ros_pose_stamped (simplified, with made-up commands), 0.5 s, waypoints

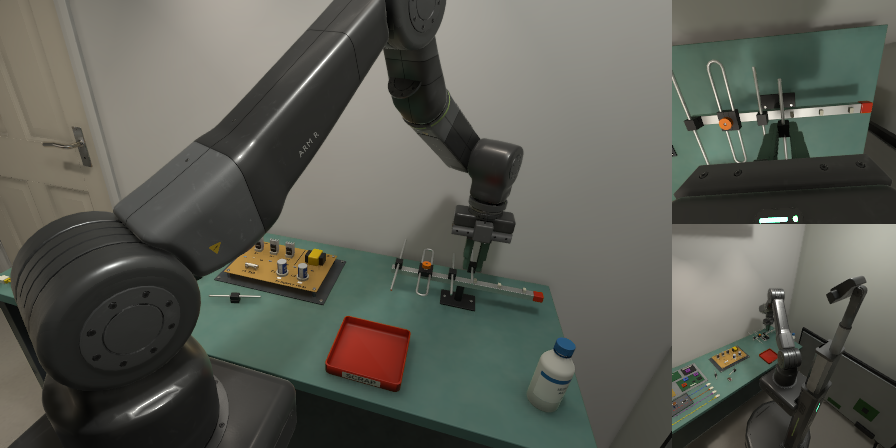R 595 -348 106, 0 0 -100, 1 -100 0, 15. Base. Camera -127 -263 549, 84 26 -47, 30 -95 3
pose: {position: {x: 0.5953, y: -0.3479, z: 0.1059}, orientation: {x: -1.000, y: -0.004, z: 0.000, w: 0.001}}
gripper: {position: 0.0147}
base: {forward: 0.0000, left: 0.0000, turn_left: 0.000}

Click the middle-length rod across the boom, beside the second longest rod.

pose: {position: {x: 0.6019, y: -0.3636, z: 0.0871}, orientation: {x: -1.000, y: -0.004, z: -0.001, w: -0.001}}
gripper: {position: 0.0004}
base: {forward: -0.0003, left: 0.0002, turn_left: 0.000}
